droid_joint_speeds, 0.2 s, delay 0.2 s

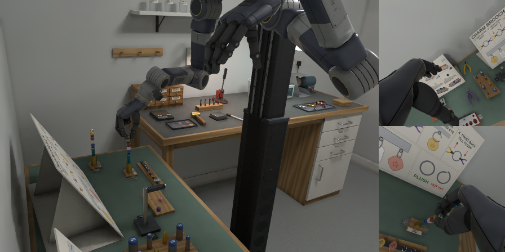R joints 77 9 -108 98 -16 -66 43, 442 -101 164, 1 1 -100, 99 -12 1, 4, tips 15 37 124, 23 55 125, 7 56 126, -10 42 57, -22 41 52. L joints 87 68 -44 110 74 -103 6, 383 422 514, 0 0 -100, -100 0 0, 96, tips 15 12 123, 21 -106 124, 4 -106 125, -13 -107 122, -28 -104 102. Torso joints 817. Base. Camera 753 922 617, -45 -82 -36, -88 47 5

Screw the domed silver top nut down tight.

[0.19, 0.07, -0.23, 0.00, 0.06, -0.02, 0.04, 0.95, -0.001, -0.036, 0.008, 0.001, 0.013, -0.001, 0.003, 0.028, 0.009, 0.000, 0.000, 0.000, 0.000, 0.000, 0.000, -0.02, 0.01, 0.00, 0.02, 0.00, -0.01, 0.03, 0.00, 0.000, 0.000, 0.000, 0.000, 0.000, 0.000, 0.000, 0.000, 0.000, 0.000, 0.000, 0.000, 0.000, 0.000, 0.000, -0.001, 0.000, 0.000, 0.00]
